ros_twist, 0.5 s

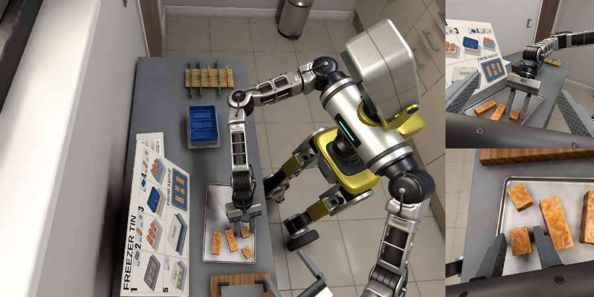R 465 107 27, 8 56 -82, 99 -15 0, 38. L 452 261 220, 16 -99 -7, -99 -15 -8, 110. Base. Camera 701 256 1028, -26 -42 -87, -91 40 8

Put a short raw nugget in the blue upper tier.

right_twist: {linear: {x: 0.000, y: 0.000, z: -0.002}, angular: {x: 0.00, y: 0.00, z: 0.00}}
right_gripper: {position: 0.006}
left_twist: {linear: {x: 0.000, y: 0.000, z: 0.000}, angular: {x: 0.00, y: 0.00, z: 0.00}}
left_gripper: {position: 0.110}
cmd_vel: {linear: {x: 0.000, y: 0.000}, angular: {z: 0.000}}
